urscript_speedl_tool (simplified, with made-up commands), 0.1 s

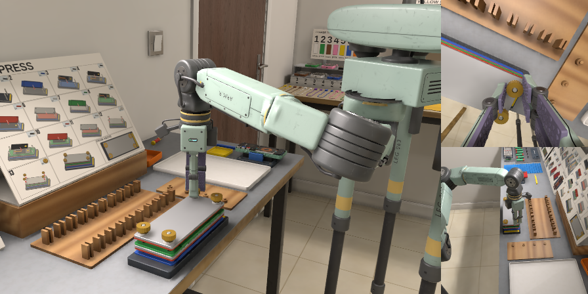R -46 372 861, 0 100 0, 5 0 100, 24. Base. Camera 1306, 1 31 95, 100 -3 0

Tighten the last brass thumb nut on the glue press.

speedl(in_tool([0.000, 0.000, 0.000, 0.00, -0.01, 2.00]), a=5)
rq_move(229)
set_base([0.000, 0.000, 0.00])
